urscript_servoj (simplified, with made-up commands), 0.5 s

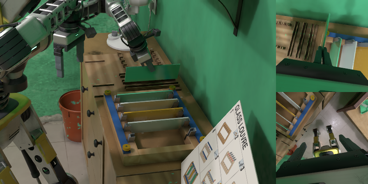R joints 125 21 -83 111 128 -95 94, 278 -24 326, 0 0 -100, 0 -100 0, 110. L joints 111 75 -112 126 -117 95 82, 401 391 161, 29 44 -85, 58 -79 -21, 4. Torso joints 378. Base. Camera 908 -1083 941, -31 81 -50, 92 38 5
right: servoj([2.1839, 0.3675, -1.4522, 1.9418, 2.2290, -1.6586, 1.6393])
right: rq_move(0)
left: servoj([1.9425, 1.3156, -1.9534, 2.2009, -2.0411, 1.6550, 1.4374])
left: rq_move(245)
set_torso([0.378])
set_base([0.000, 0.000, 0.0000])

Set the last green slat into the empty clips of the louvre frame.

right: servoj([2.1850, 0.3682, -1.4506, 1.9405, 2.2311, -1.6600, 1.6388])
left: servoj([1.8725, 0.7800, -1.9130, 1.9407, -1.8887, 1.7382, 1.6686])
left: rq_move(255)
set_torso([0.377])
set_base([0.000, 0.000, -0.0004])
